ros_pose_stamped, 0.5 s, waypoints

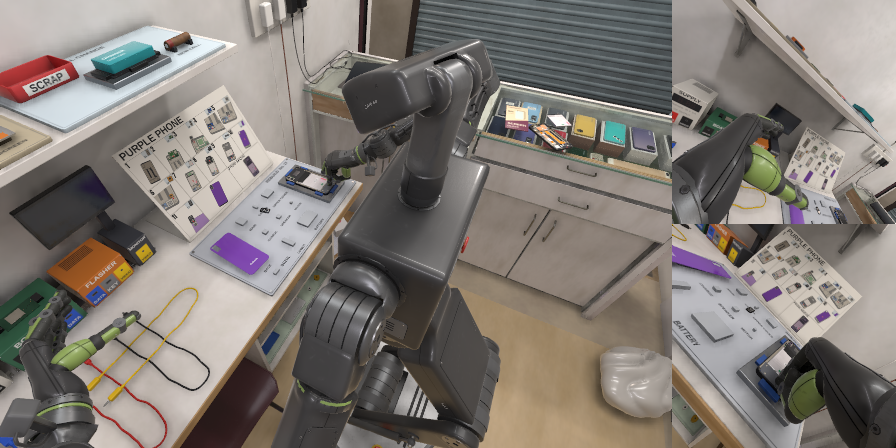R 368 -311 34, 28 8 -96, 90 31 29, 0, tips 21 44 80, 18 46 124, 6 44 74, -10 40 66, -22 39 60. L 384 374 309, 29 -94 -17, -95 -28 -11, 96, tips 15 12 123, 21 -106 124, 4 -106 125, -13 -107 122, -28 -104 102. Base. Camera -57 413 773, 33 -58 -75, -88 -48 -1
right_pose: {position: {x: 0.3682, y: -0.3113, z: 0.0338}, orientation: {x: 0.575, y: 0.805, z: 0.115, w: 0.092}}
right_gripper: {position: 0.0000}
right_thumb: {thumb_x: 0.0214, thumb_y: 0.0437, thumb_z: 0.0804}
right_index: {index_x: 0.0176, index_y: 0.0464, index_z: 0.1241}
right_middle: {middle_x: 0.0061, middle_y: 0.0438, middle_z: 0.0744}
right_ring: {ring_x: -0.0103, ring_y: 0.0399, ring_z: 0.0661}
right_little: {little_x: -0.0222, little_y: 0.0386, little_z: 0.0598}
left_pose: {position: {x: 0.3844, y: 0.3742, z: 0.3094}, orientation: {x: 0.592, y: -0.487, z: 0.538, w: 0.351}}
left_gripper: {position: 0.0960}
left_thumb: {thumb_x: 0.0150, thumb_y: 0.0120, thumb_z: 0.1231}
left_index: {index_x: 0.0211, index_y: -0.1057, index_z: 0.1242}
left_middle: {middle_x: 0.0040, middle_y: -0.1062, middle_z: 0.1253}
left_ring: {ring_x: -0.0126, ring_y: -0.1069, ring_z: 0.1215}
left_little: {little_x: -0.0282, little_y: -0.1044, little_z: 0.1022}
base: {forward: 0.0000, left: 0.0000, turn_left: 0.000}

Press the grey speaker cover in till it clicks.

right_pose: {position: {x: 0.3690, y: -0.3124, z: 0.0188}, orientation: {x: 0.576, y: 0.804, z: 0.114, w: 0.092}}
right_thumb: {thumb_x: 0.0212, thumb_y: 0.0446, thumb_z: 0.0811}
right_index: {index_x: 0.0168, index_y: 0.0490, index_z: 0.1249}
right_middle: {middle_x: 0.0057, middle_y: 0.0435, middle_z: 0.0742}
right_ring: {ring_x: -0.0103, ring_y: 0.0399, ring_z: 0.0667}
right_little: {little_x: -0.0218, little_y: 0.0389, little_z: 0.0602}
left_pose: {position: {x: 0.3827, y: 0.3754, z: 0.3097}, orientation: {x: 0.592, y: -0.487, z: 0.538, w: 0.351}}
left_thumb: {thumb_x: 0.0150, thumb_y: 0.0119, thumb_z: 0.1231}
